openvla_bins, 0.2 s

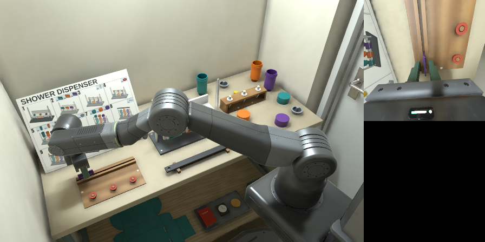R -356 189 1093, 4 74 67, 45 59 -68, 22. Base. Camera 907, -3 -74 -67

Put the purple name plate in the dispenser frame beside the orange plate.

128 128 128 128 128 128 0 128 128 128
